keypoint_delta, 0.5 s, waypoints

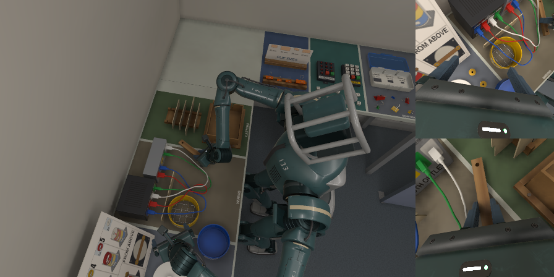R 3 1203 606, -49 78 40, 64 0 77, 25. L -91 1051 208, -28 81 51, 88 1 47, 110. Base. Camera 1221, 3 87 50, 100 -4 0

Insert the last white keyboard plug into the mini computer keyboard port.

R510500528495500465450500436 L500500500
